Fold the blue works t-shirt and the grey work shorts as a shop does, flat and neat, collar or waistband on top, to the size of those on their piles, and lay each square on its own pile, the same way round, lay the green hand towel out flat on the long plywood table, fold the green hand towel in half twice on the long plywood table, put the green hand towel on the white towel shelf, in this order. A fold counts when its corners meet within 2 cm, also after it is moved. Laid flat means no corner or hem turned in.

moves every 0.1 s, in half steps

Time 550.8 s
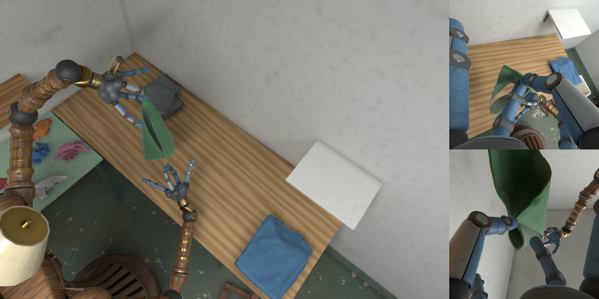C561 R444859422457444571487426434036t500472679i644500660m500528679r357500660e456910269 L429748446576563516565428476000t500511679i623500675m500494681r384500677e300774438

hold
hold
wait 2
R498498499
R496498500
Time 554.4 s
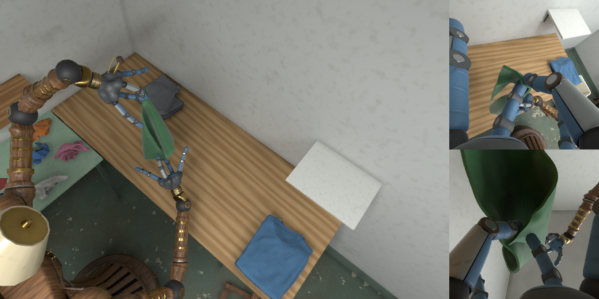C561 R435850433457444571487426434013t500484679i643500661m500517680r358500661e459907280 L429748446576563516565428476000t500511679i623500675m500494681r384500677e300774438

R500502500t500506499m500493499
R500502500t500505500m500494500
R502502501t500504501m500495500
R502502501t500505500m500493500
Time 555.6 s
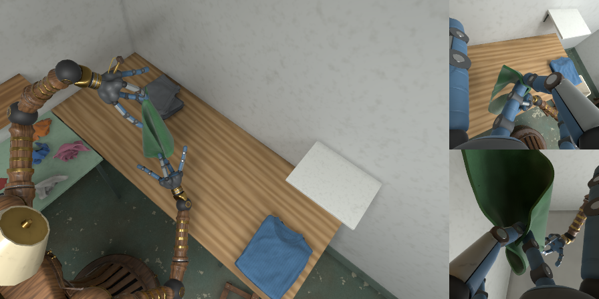C561 R435852434457444571487426434000t500490682i631500670m499507682r366500667e458906281 L429748446576563516565428476000t500511679i623500675m500494681r384500677e300774438

Rt500538472i499500500r508500505
Rr504500503
hold
Ri504500497r502500501
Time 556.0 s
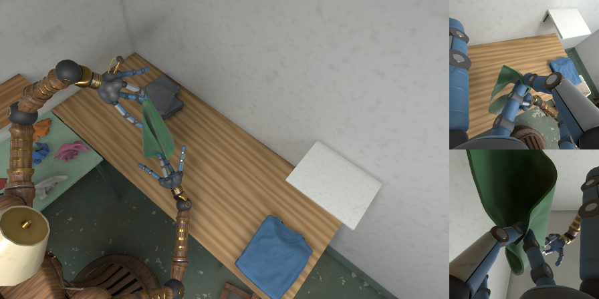C561 R436851434457444571487426434000t500490682i624500674m501507682r371500671e458907281 L429748446576563516565428476000t500511679i623500675m500494681r384500677e300774438

Ri505500497r500500499
Rm498447458
hold
hold
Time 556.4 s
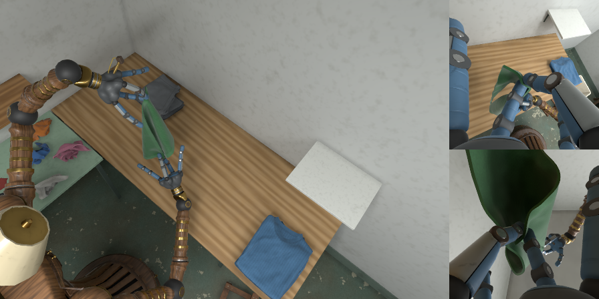C561 R435851434457444571487426434000t500490682i628500672m502507682r377500675e458907281 L429748446576563516565428476000t500511679i623500675m500494681r384500677e300774438

Rr494500496
hold
hold
hold
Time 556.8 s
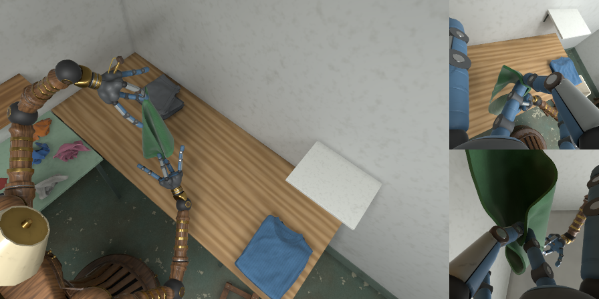C561 R435851434457444571487426434000t500490682i629500671m502507682r376500674e458906281 L429748446576563516565428476000t500511679i623500675m500494681r384500677e300774438

hold
R499498497
hold
hold
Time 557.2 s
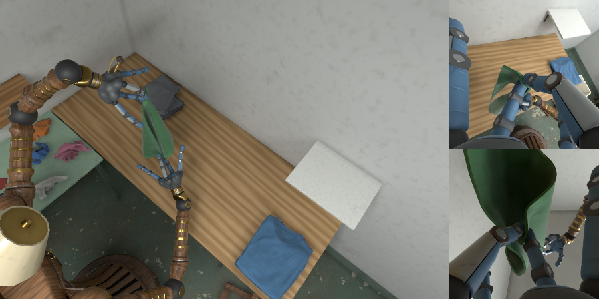C561 R435851435457444571487426434000t500490682i629500671m502506682r376500674e458907281 L429748446576563516565428476000t500511679i623500675m500494681r384500677e300774438

hold
hold
hold
hold
hold
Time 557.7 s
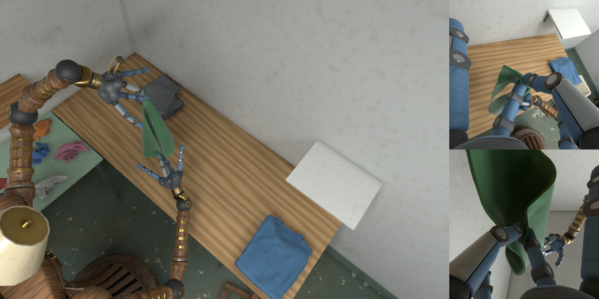C561 R435851435457444571487426434000t500490682i629500671m503506682r376500674e458906281 L429748446576563516565428476000t500511679i623500675m500494681r384500677e300774438

hold
hold
hold
hold
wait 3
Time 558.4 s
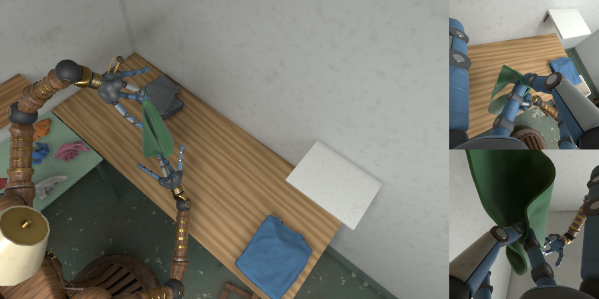C561 R435851435457444571487426434000t500490682i629500671m503506682r376500674e458906281 L429748446576563516565428476000t500511679i623500675m500494681r384500677e300774438

R504496491501500498500 L501498498
R511496485501500494500 L500502500500498500500
R519494476500500491500 L500506504499496502500
R529492465499498487500 L499510506499496502500
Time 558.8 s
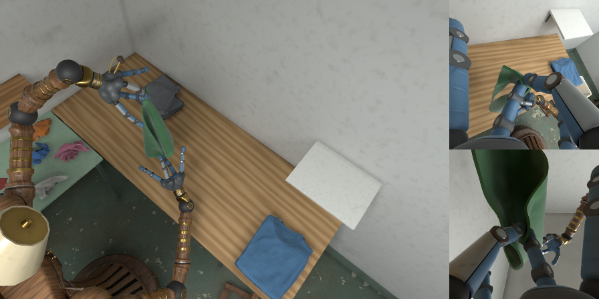C561 R438851431455447571483426434000t500490682i629500671m503506682r376500674e461906279 L429749448575564517566428478000t500511679i623500675m500494681r384500677e300774438

R540488454499498482500 L500514511497494503500
R547484448499498478500 L497518516497492503500
R551486448500498476500 L498518519497492503500
R552486451500498474500 L498520519497492503500
